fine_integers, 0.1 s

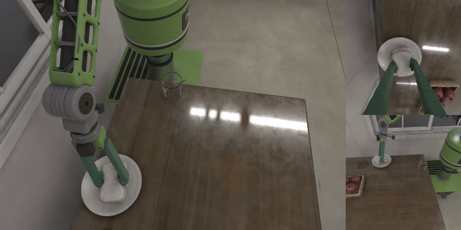R 95 -804 69, 7 -26 -96, 97 26 0, 52. Camera 345 -920 742, -13 48 -87, 98 19 -5
9518,-80379,6855,17748,23078,-2425,5173

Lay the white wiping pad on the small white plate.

8204,-80900,4953,17767,23061,-2566,5007
